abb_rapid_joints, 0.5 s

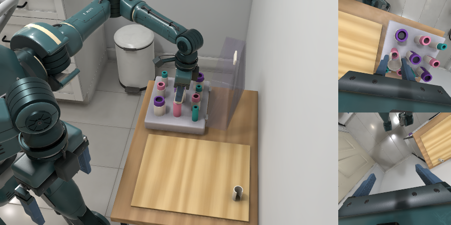R joints 141 26 -109 89 -45 97 -122, 404 -103 442, 0 0 -100, 0 100 0, 110. L joints 99 99 -104 109 91 -92 36, 295 494 140, -12 -5 -99, -43 90 1, 33. Torso joints 404. Base. Camera 765 -342 1040, -36 59 -72, 86 52 0
T_ROB_R: MoveAbsJ [141.3,25.8,-109.4,89.0,-45.1,97.1,-121.9], vmax, fine, tool0;
T_ROB_R: g_MoveTo 110.0;
T_ROB_L: MoveAbsJ [99.0,98.8,-103.9,109.0,90.9,-92.2,35.7], vmax, fine, tool0;
T_ROB_L: g_MoveTo 32.9;
Set_torso [404.1];
Set_base [0.0,0.0,0.0];

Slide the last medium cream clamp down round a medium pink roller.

T_ROB_L: MoveAbsJ [97.5,98.9,-105.2,109.2,90.2,-89.4,35.8], vmax, fine, tool0;
T_ROB_L: g_MoveTo 23.1;
Set_base [-0.2,0.1,0.0];
